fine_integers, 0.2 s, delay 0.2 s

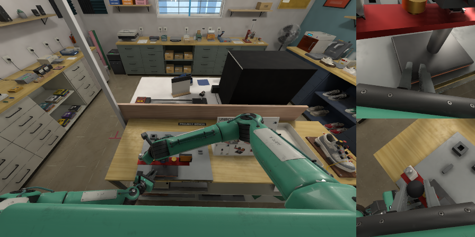R 434 182 224, 28 50 -82, 86 -51 -1, 31. L 398 164 42, 75 -36 -55, -43 -90 -1, 14. Base. Head 1 47. Camera 132 3 850, 68 1 -73, 2 -100 0
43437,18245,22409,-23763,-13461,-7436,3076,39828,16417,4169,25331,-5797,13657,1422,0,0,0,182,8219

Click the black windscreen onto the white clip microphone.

42474,18792,22491,-23680,-13612,-7373,0,39714,16534,3403,25539,-5880,13452,1423,-2,2,0,179,8204
